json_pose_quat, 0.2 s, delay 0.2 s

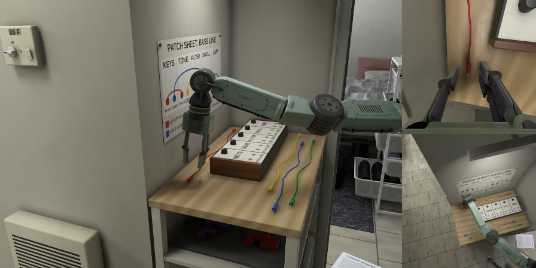R 570 647 70, 7 12 -99, -77 -63 -13, 40. Base. Camera -280 1149 484, 80 -50 -32, -54 -84 -3
{"arm": {"position": [0.570, 0.647, 0.070], "rotation": [0.071, -0.902, 0.425, -0.004], "gripper": 0.040}, "base": [0.000, 0.000, 0.000]}

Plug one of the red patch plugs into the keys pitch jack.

{"arm": {"position": [0.573, 0.649, 0.045], "rotation": [0.075, -0.894, 0.443, -0.008], "gripper": 0.021}}
